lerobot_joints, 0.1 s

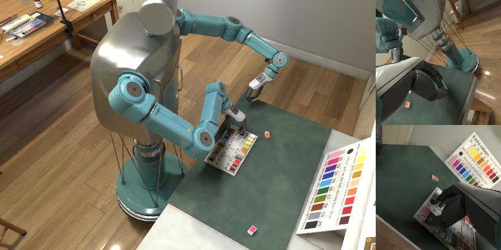R joints 60 2 -88 99 16 -104 100, 419 49 45, 0 0 -100, 98 -21 0, 38, tips 16 19 125, 21 72 125, 4 73 125. L joints 75 39 -80 64 110 -93 -114, 473 259 61, 0 0 -100, 73 69 0, 28, tips 15 -26 124, 21 -69 125, 4 -69 125. Torso joints 294. Base. Camera 446 -887 1102, -17 64 -75, 96 27 1
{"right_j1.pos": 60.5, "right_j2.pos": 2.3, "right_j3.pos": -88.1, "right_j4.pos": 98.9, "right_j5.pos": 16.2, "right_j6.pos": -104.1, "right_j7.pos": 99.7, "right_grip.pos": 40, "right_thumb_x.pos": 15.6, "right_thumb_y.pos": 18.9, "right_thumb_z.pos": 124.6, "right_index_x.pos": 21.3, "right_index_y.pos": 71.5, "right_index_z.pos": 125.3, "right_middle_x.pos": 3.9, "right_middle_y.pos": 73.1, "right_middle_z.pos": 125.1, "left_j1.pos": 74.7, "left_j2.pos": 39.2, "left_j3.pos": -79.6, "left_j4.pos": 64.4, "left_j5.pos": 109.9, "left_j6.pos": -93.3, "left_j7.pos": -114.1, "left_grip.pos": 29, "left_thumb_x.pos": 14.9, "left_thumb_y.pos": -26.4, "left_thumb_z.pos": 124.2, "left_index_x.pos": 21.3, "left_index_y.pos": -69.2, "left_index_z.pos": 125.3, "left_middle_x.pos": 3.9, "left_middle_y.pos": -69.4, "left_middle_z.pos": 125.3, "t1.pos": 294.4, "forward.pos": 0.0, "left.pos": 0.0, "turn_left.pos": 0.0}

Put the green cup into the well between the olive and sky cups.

{"right_j1.pos": 64.2, "right_j2.pos": 16.4, "right_j3.pos": -87.9, "right_j4.pos": 109.9, "right_j5.pos": 20.3, "right_j6.pos": -95.6, "right_j7.pos": 91.3, "right_grip.pos": 49, "right_thumb_x.pos": 15.6, "right_thumb_y.pos": 15.9, "right_thumb_z.pos": 124.6, "right_index_x.pos": 21.2, "right_index_y.pos": 76.4, "right_index_z.pos": 125.1, "right_middle_x.pos": 3.9, "right_middle_y.pos": 76.5, "right_middle_z.pos": 125.1, "left_j1.pos": 72.0, "left_j2.pos": 43.9, "left_j3.pos": -77.7, "left_j4.pos": 78.2, "left_j5.pos": 110.8, "left_j6.pos": -80.6, "left_j7.pos": -93.3, "left_grip.pos": 14, "left_thumb_x.pos": 15.1, "left_thumb_y.pos": -34.6, "left_thumb_z.pos": 122.2, "left_index_x.pos": 21.0, "left_index_y.pos": -63.5, "left_index_z.pos": 124.1, "left_middle_x.pos": 4.0, "left_middle_y.pos": -65.7, "left_middle_z.pos": 124.3, "t1.pos": 295.1, "forward.pos": 0.1, "left.pos": 0.1, "turn_left.pos": 0.0}
